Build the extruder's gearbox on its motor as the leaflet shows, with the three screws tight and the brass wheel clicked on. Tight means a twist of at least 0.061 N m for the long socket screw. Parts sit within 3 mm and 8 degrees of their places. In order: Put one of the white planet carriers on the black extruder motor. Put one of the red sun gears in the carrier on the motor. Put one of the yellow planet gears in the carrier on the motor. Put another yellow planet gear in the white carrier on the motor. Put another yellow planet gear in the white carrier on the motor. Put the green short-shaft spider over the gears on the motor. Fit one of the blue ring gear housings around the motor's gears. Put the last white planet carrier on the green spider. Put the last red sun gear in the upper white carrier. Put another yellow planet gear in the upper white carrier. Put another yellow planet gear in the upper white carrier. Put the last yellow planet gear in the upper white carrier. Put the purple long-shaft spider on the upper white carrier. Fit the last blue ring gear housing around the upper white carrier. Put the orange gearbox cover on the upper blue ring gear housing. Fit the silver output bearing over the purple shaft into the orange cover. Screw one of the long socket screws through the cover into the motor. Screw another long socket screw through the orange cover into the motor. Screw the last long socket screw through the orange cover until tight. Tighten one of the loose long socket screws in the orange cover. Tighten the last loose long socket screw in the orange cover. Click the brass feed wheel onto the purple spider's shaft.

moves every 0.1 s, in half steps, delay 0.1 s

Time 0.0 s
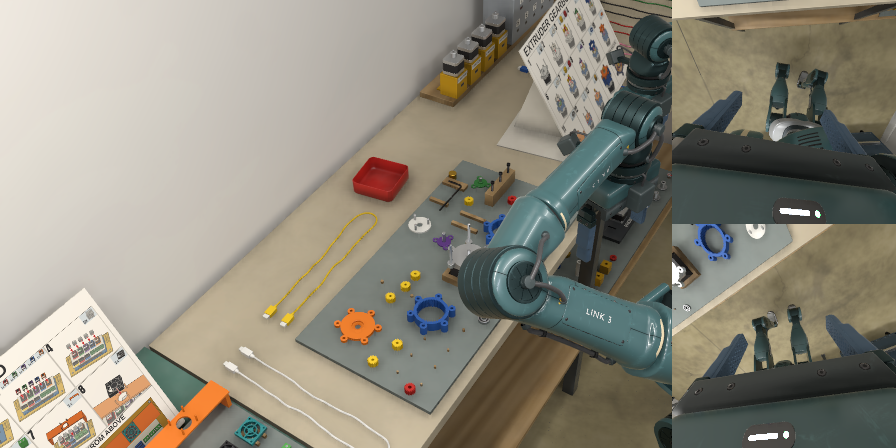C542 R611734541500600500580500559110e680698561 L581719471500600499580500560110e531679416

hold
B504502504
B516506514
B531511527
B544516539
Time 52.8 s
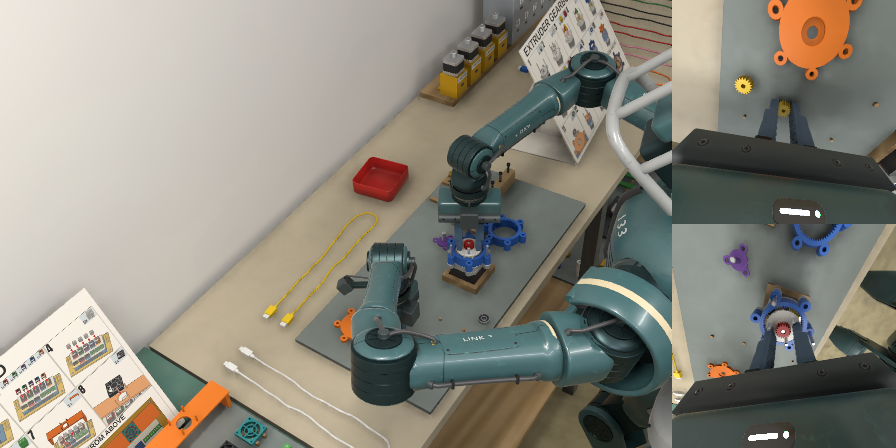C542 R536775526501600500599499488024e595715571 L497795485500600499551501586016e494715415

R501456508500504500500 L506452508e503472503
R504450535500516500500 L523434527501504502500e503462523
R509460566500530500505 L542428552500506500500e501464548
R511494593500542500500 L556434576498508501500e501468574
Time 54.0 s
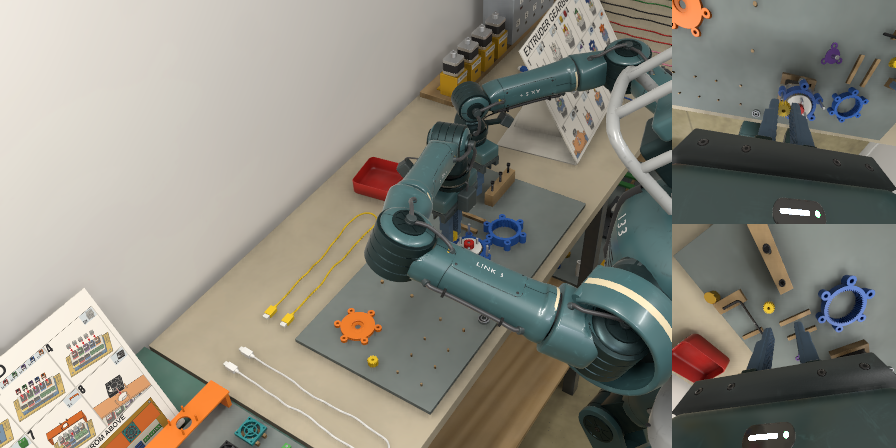C542 R542781576501600499562498422029e615718583 L527765526500600499562501579016e502698454

R502546525502512499500 L515534520e506516524
R499528507 L502528504
L500510500
R500500500
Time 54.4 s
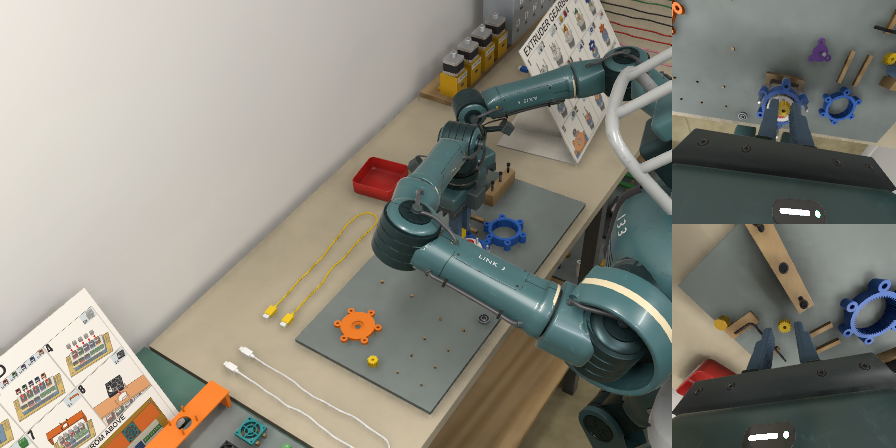C542 R543789581502600499555499416029e616722584 L531770531499600499562501578016e505701462

hold
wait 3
L499500498
hold
hold
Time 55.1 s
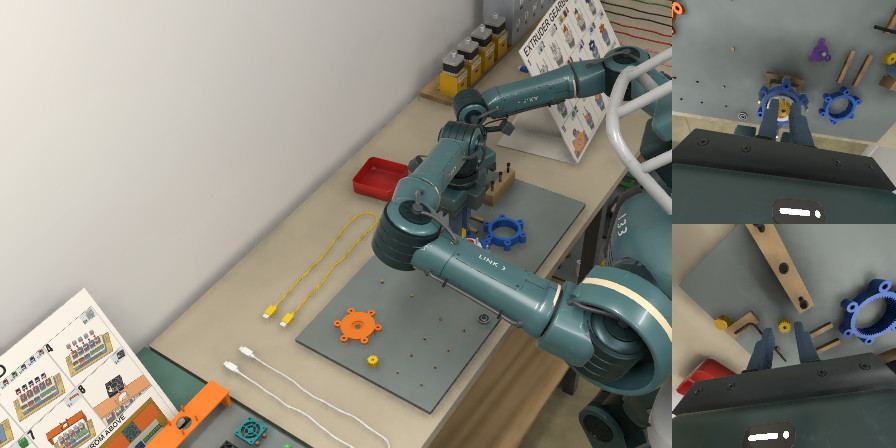C542 R543789581501600499555499417029e616722584 L531769530499600499562501578016e505701461

hold
R500510500500514500500 L499504503500502500500
R499522498500528500500 L499506503
R499528498500522500500 L500514500500500500500
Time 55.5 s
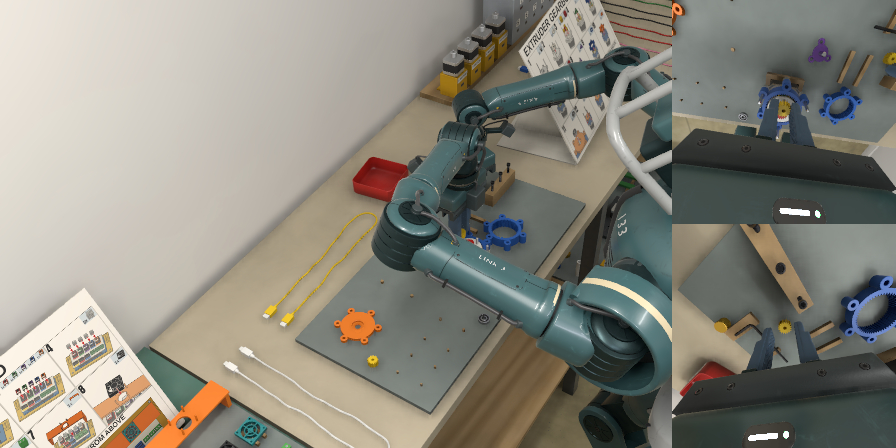C542 R543790581501600499549499413029e616722584 L530770530499600499563501578016e505701461

R500524500500510500500 L500520500500496500500
R500516500 L500524500500494500500
R500508500 L500522500502494499500
L499514498502496499500
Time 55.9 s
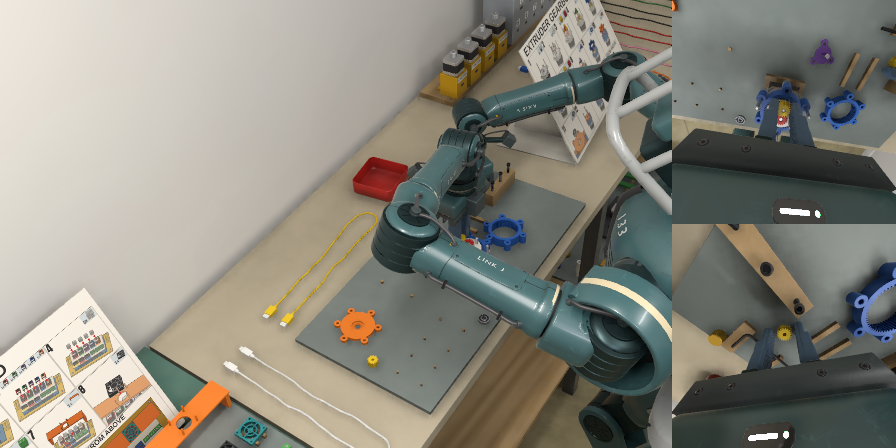C542 R543794581501600499543499410029e615725584 L530774530499600499561501579016e504703462

L499504498500498500500
hold
hold
R500500500500500500471 L500502500500500500510
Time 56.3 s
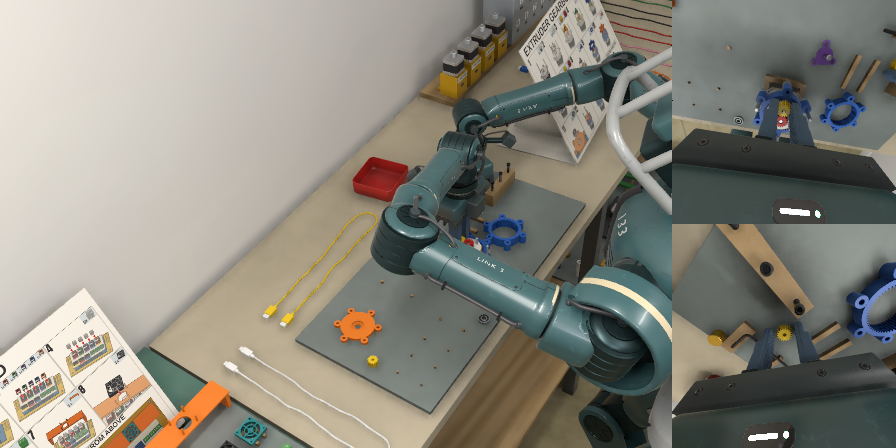C542 R543794581501600499543499410029e615725584 L530775530499600499560501580016e504703462

L500502500500500500508
hold
hold
hold
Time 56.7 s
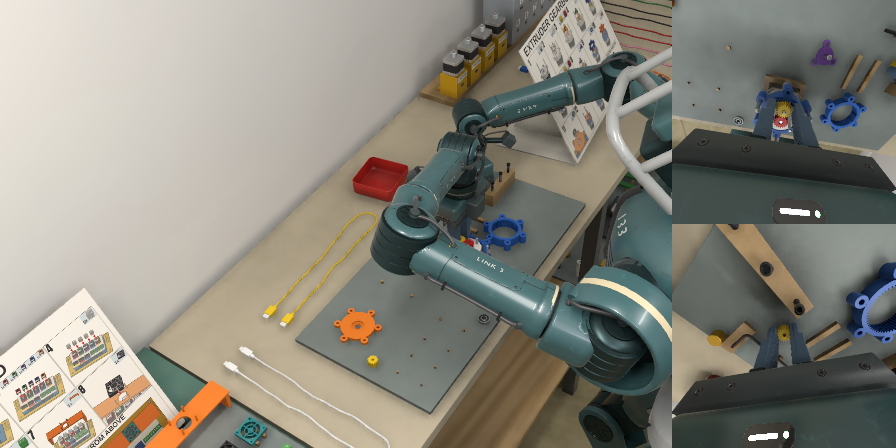C542 R543794581501600499543499410016e615725584 L530775530500600499560501580024e504703462

hold
R500488500 L500488500
R501466497 L499466498
R500444480 L483454481500498500500
R498430455500502500500 L461460454500496500500
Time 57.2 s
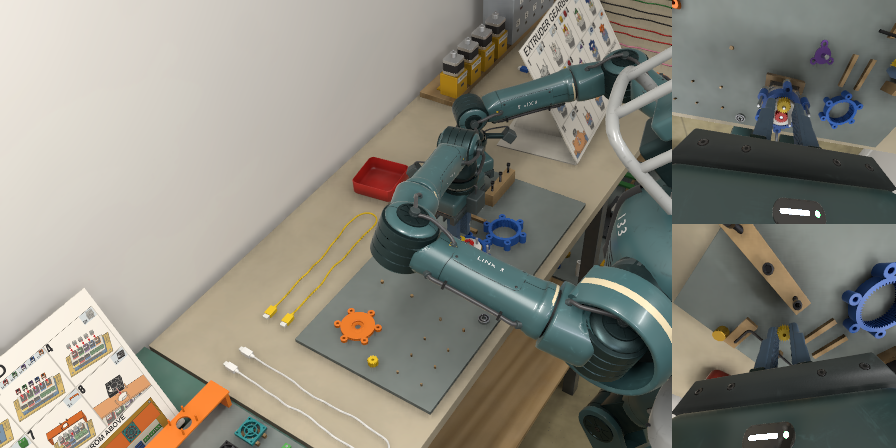C542 R543790580501600499543499410016e616723584 L530771530499600499560501580024e504702461

R495430428 L438482426500494500500e471488417
R494438405500504500500e482460488 L426506414500492500500e467500403
R496448393 L422524409500490500500e470514398
R494450389499504498500 L421528407500490500500e476520397
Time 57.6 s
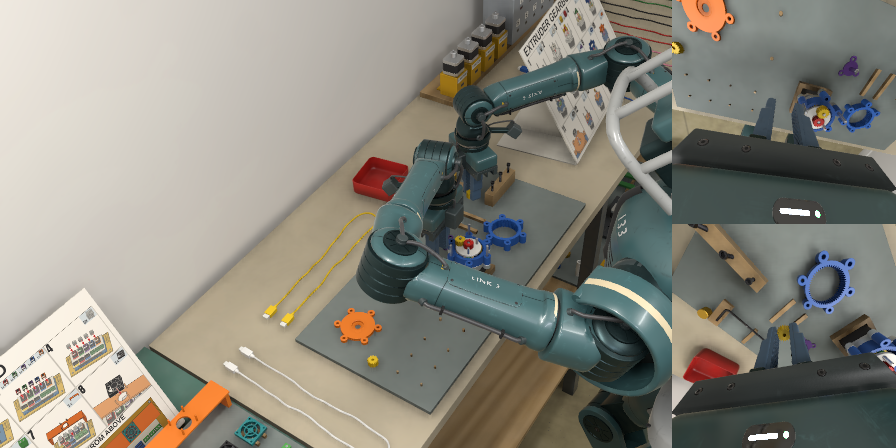C542 R542776564501600500541500409016e615716583 L517768515500600500556500583024e499700446

R494450389499506498500 L422530405498492501500e483522399
R496450389 L421528406498492501500e491524402
R497462395500504500500 L421528407498492501505e497526401
R497482406500504500500 L421528407500490500500e505528404
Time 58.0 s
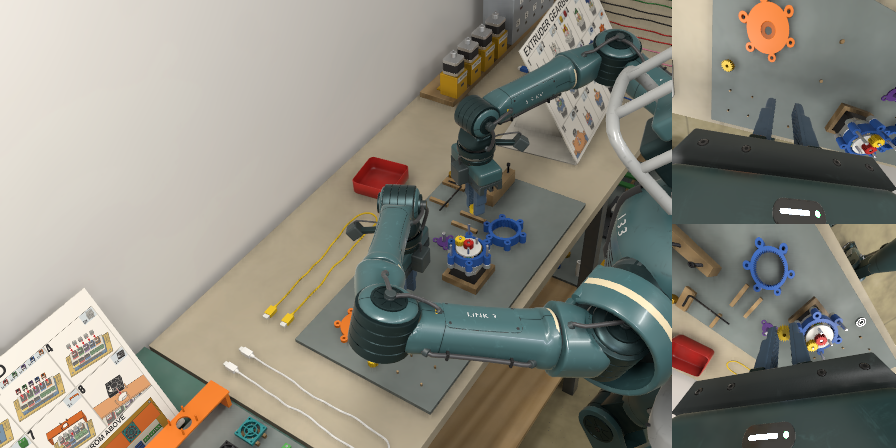C542 R541766541501600500538500408016e607709578 L501774495500600499550501587025e495704424

R496506430 L429536415499492498500e509526418
R498528464 L440546430500494500500e508528442
R500530489 L461552454498496501500
R500518500 L479550476
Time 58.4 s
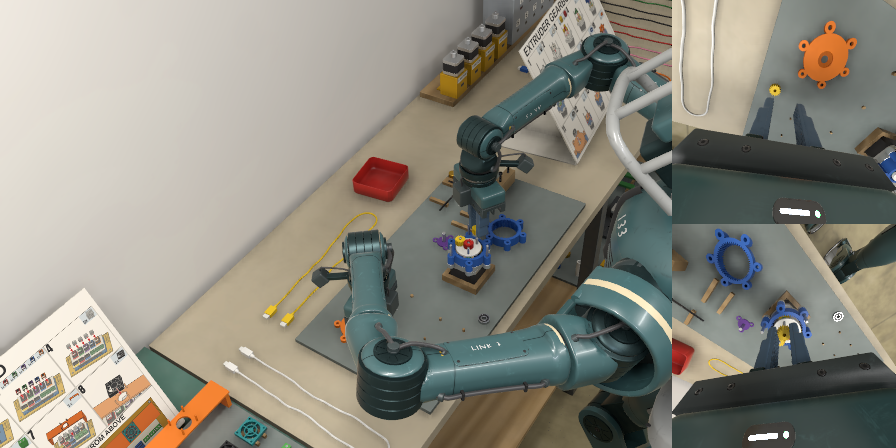C542 R540768529501600500536500407016e600708573 L487783478500600500546500589029e496710407

L492538492
hold
L500504500
hold
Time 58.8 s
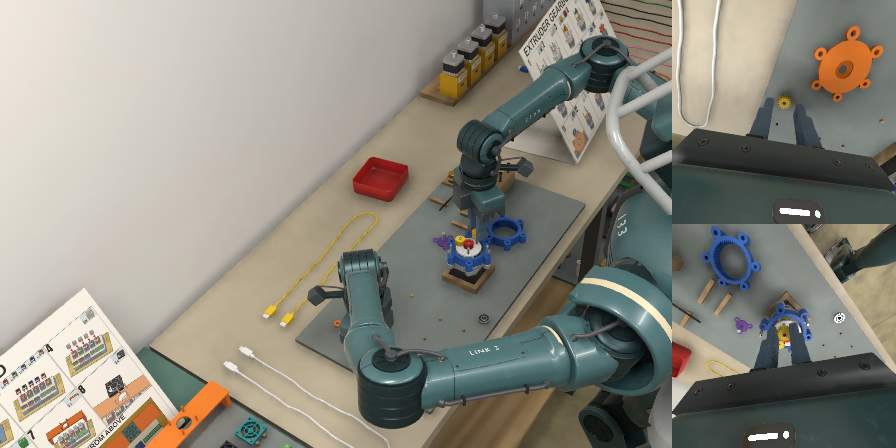C542 R540769529501600500537500407016e600709573 L486789476500600499545501589029e496713405

hold
R500502500 L501510502500490500500
R498506501498498501500 L501522502500484500500
R498512501 L500528500500488500500
R498518501500498500500 L502524499
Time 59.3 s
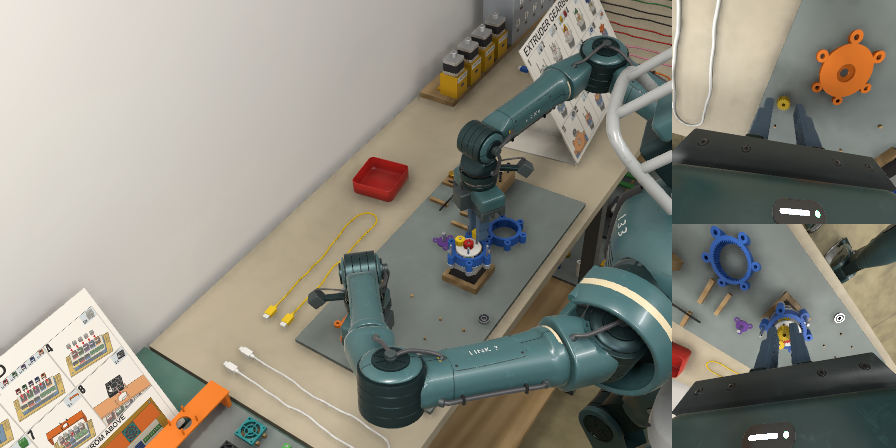C542 R540769529501600500537499407016e600709573 L486791477500600499540501592029e496714406

R500524500500496500500 L500516500
R500522500500496500500
R500514500
hold
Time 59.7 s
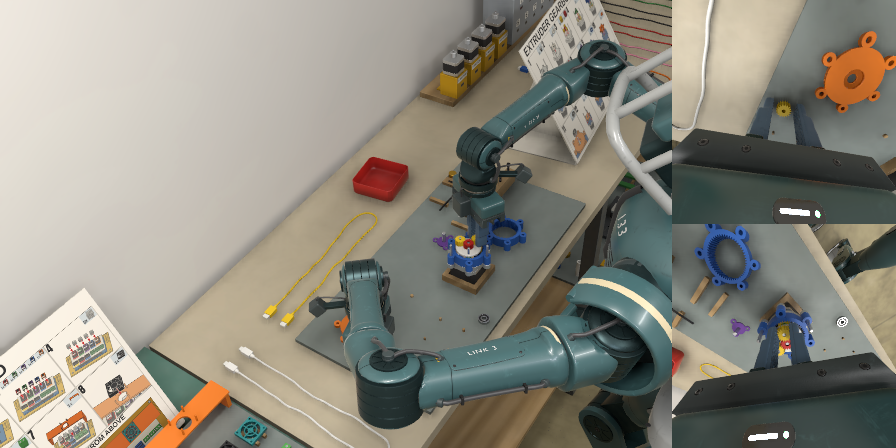C542 R540774530501600499539499408016e600712574 L486795476500600499538501592029e495715406

hold
hold
hold
R500502500500500500510 L500500500500500500471
R500502500500500500508
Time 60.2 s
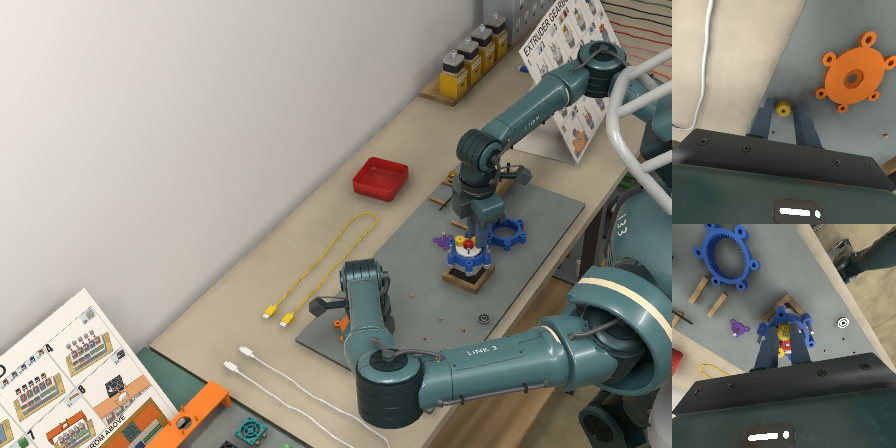C542 R540774529501600500539499408016e600712574 L486795477500600499538501592029e495715406

hold
hold
hold
hold
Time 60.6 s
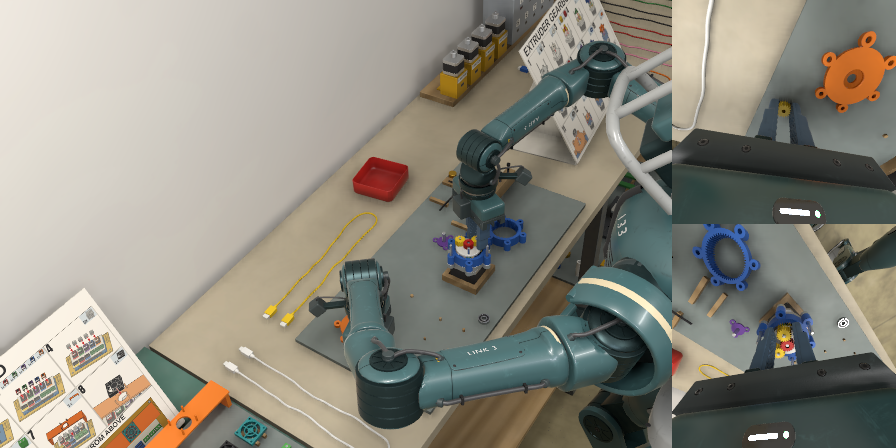C542 R540774529501600500539499408024e600712574 L486795477500600499538501592016e495715406

R500488500 L504490505500494500500
R499468503 L514472512500486500500
R496448517500494500500 L533456532500464500500
R489440540500486500500 L559450557500432500500
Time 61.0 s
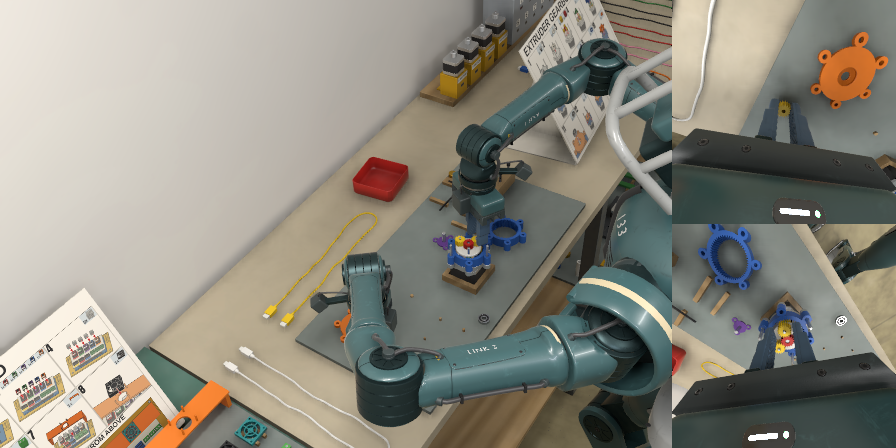C542 R540770530501600500540499408024e600711574 L488791478500600499531501595016e495714407

R483454568500478500500 L580448575500410500500e493462570
R476482593500468500500 L586450581500404500500e497456580
R472506608500464500496 L587450582502402499500e502458586
R470516613500462500500 L587450582501402497500e509460592
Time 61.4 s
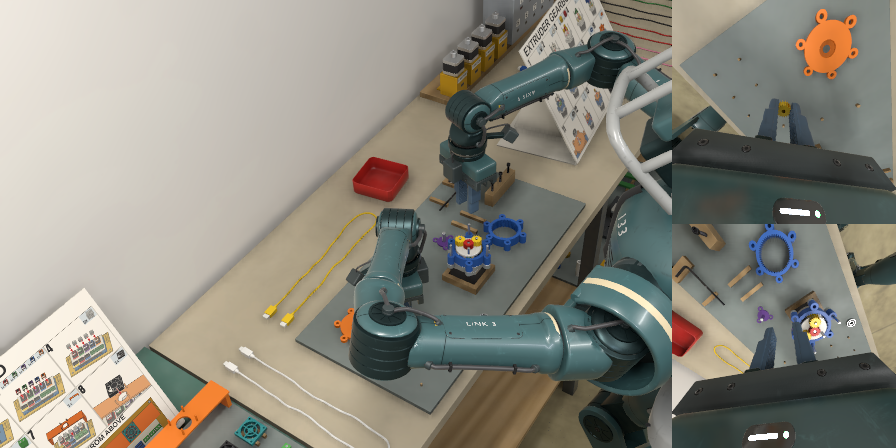C542 R536763545501600499556499417024e603708575 L504780494499600499470501595016e494707419

R469516611500462500500 L586450581501402497500e517458597
R472516608500462500500 L587450582500400500500e526454596
R476516591501468502500 L586454581500402500500e534454596
R485522561501480502500 L586458579502404499500e544456592
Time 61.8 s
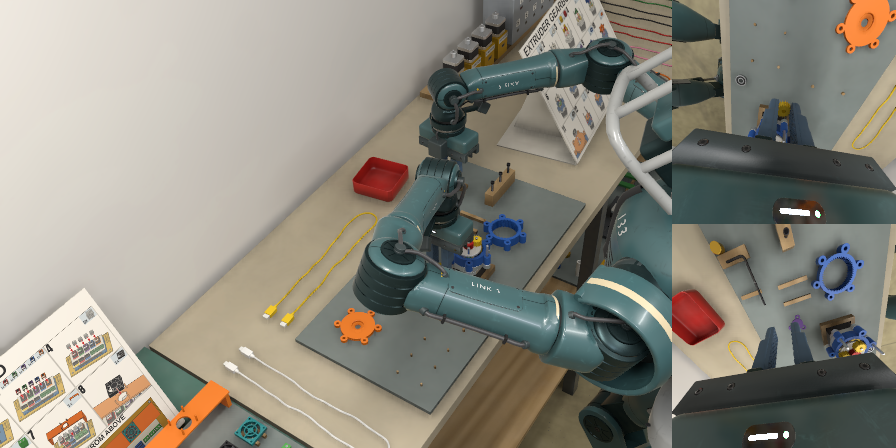C542 R530766568502600499576498435020e604712577 L522770511499600499415500552016e498698439

R491520530503490501500 L570480563502422499500
R496510510 L542514537500452500500
L515528515500480500500
R499500498500500500500 L502520504502494499500
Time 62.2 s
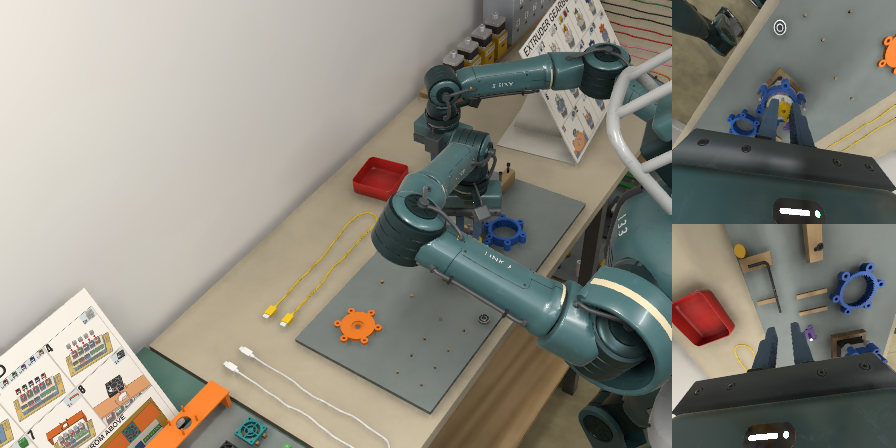C542 R528769574501600499580499440020e603715576 L534768522499600499400499509016e505692455

L500506500
hold
hold
L499510498
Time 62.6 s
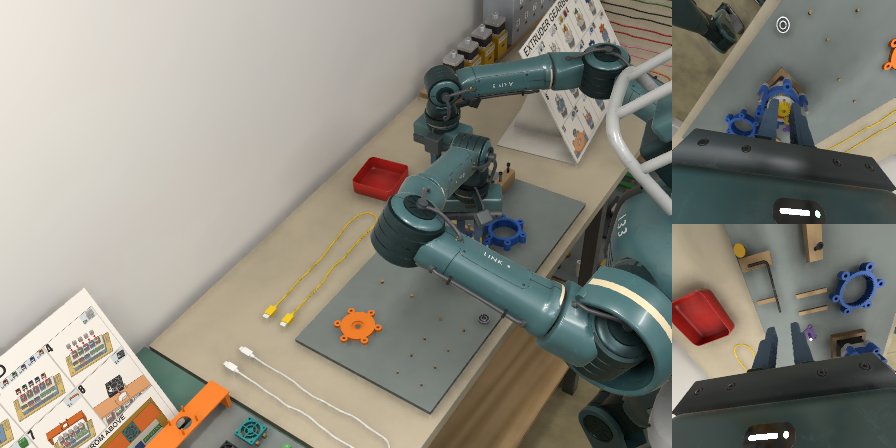C542 R528769574501600499580499440020e603715576 L534770522499600500400499507016e505693456

L499520498499502498500
L497526499499506498500
L498524501500508500500
L500516500
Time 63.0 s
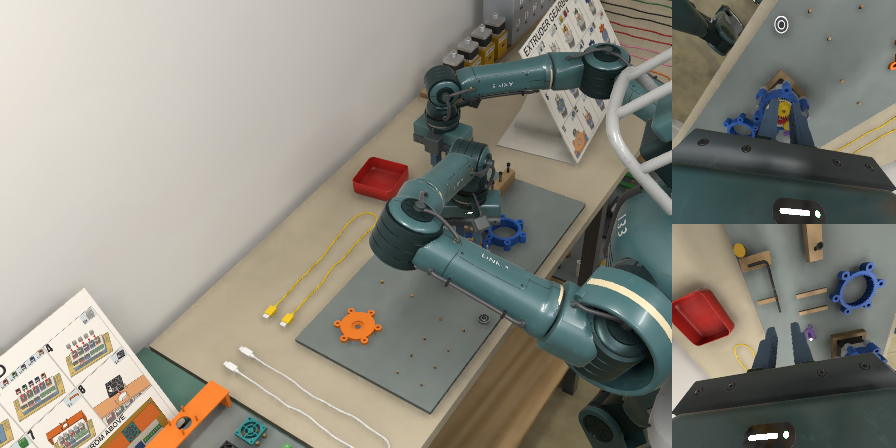C542 R528769574501600499580499440020e603715576 L534774522500600499401500510016e504695457

hold
L500502500500502500500
hold
hold
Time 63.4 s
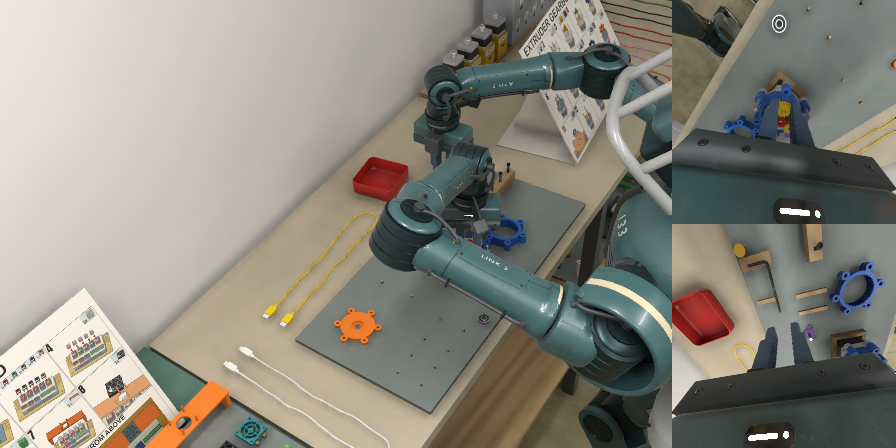C542 R528769574501600499580499440020e603715576 L534775522500600500401500512016e504696457

L500502500500500500510
L500502500500500500508
hold
hold
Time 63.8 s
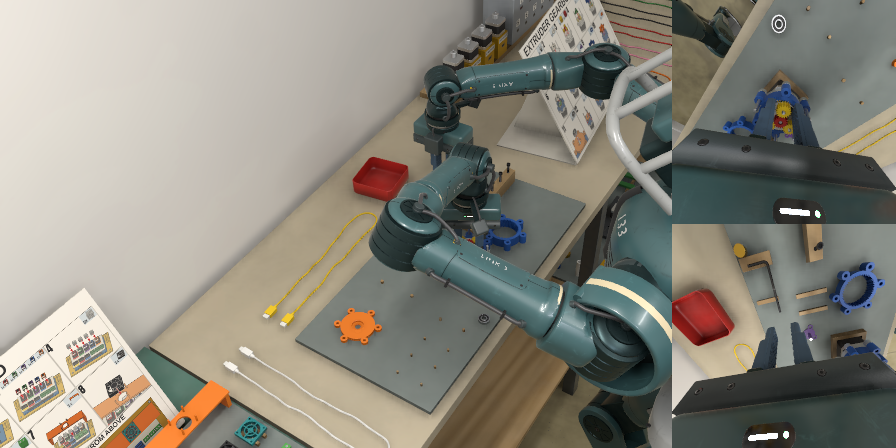C542 R528769574501600499580499440020e603715576 L534775522500600500401500513024e504696457

L500496500
L500476500
L493456499500502500500
R500500500 L466452486500510500500
L436466473500520500500
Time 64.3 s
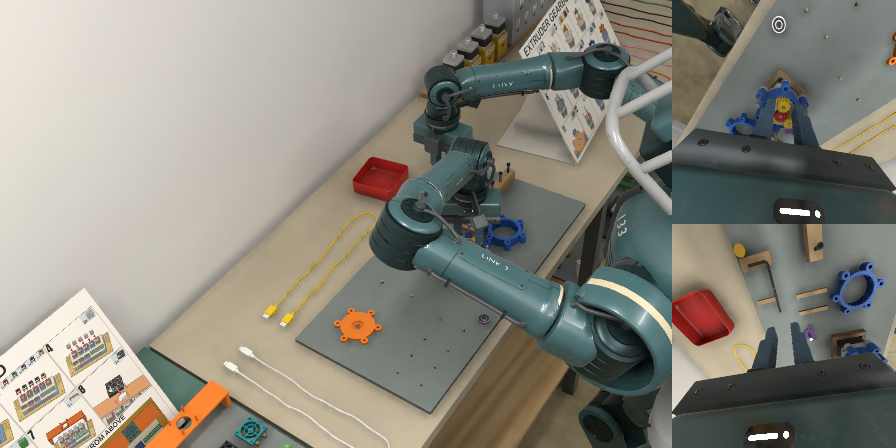C542 R528769574501600499580499440020e603715576 L533770522499600500401500513024e504695456

L412496461500528500500
R499500498500498500500 L401530457500532500540e472526438
R499496492500492500500 L398548454498532501540
R498494479500482500500 L396548455500532500540
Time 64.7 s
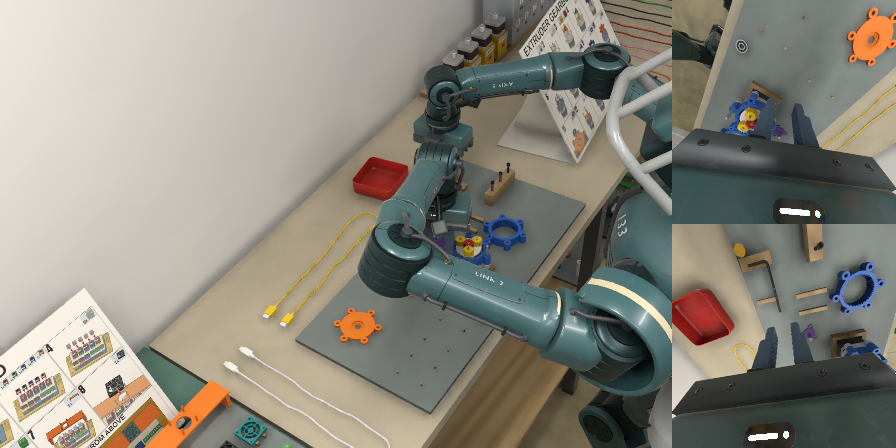C542 R528769574501600499580499440020e603715576 L517769515500600500405500531028e499697444

R495516452500464500500 L395548453500534500540
R491546428500446500500 L395550453501534502532
R491564417500438500500 L396548455501534502500
R492562421500440500500 L401546457500532500500e492528466
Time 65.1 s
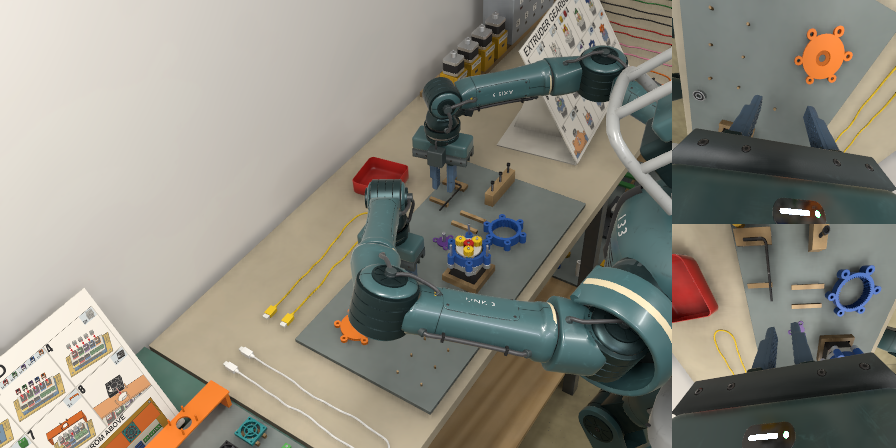C542 R527773565501600500592499461020e601716575 L495779505500600500415500552064e495706432

R495552443500456500500 L428542468500524500500
R497538468498476501500 L457536481499514503500
R499520487498490501500 L482522493499506503500
R500508496
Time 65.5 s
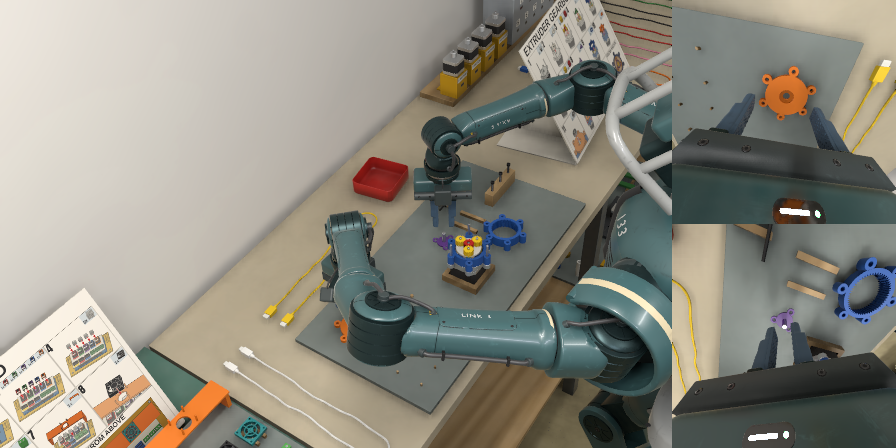C542 R526784553501600500600499493020e597722573 L480788498500600499425501566078e493711427

hold
hold
hold
hold
hold
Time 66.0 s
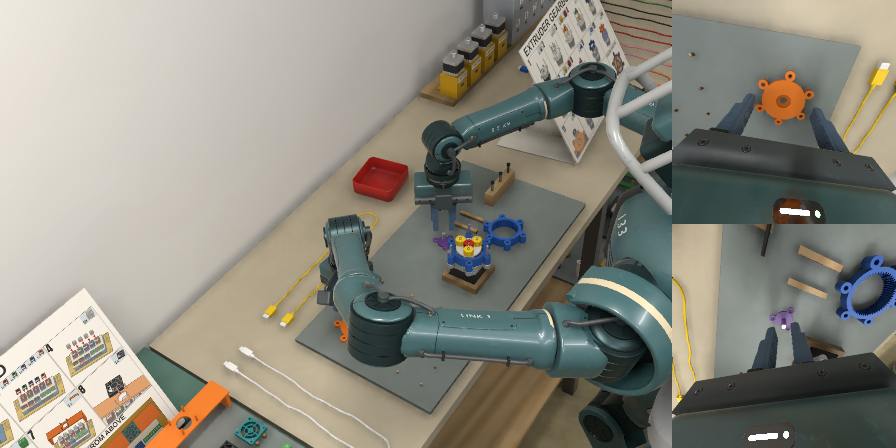C542 R526785552501600499600499494020e597722573 L479789498499600499426500567078e493711427

L503500501
hold
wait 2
R500514500
R500528500
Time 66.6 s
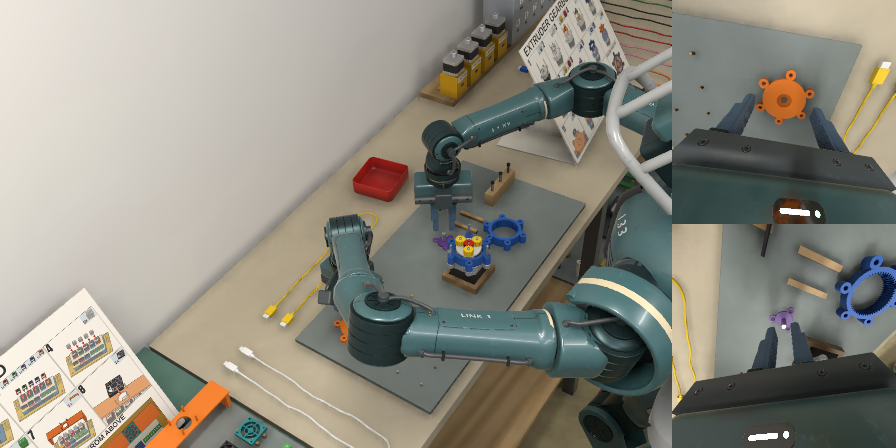C542 R526785552501600499600499494020e597722573 L479789498499600499426500567078e493711428

R500536500
R498532501
R500520500
R500508500
